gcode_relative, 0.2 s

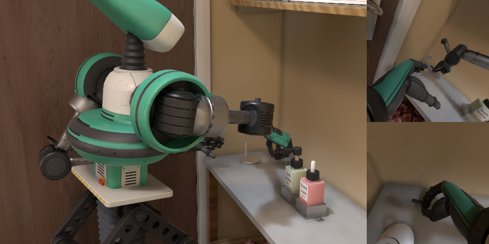R 646 90 40, 19 28 -94, 82 -57 -1, 19, tips 15 29 124, 24 62 125, 7 63 125, -9 40 58, -21 40 53. L 394 127 107, 66 -69 -30, -75 -65 -14, 96, tips 15 12 123, 21 -106 124, 4 -106 125, -13 -107 122, -28 -104 102. Base. Camera -474 -1121 652, 49 83 -28, 86 -51 -3

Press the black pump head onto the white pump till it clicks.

T1 G91 G1 X-4.9 Y-12.5 Z35.6 A0.0 B0.0 C6.0 S4.0
T1 M100 (thumb) 0.3 2.1 0.0
T1 M100 (index) -0.8 -1.2 0.0
T1 M100 (middle) -0.7 -1.8 -0.5
T1 M100 (little) -0.3 0.8 -1.0
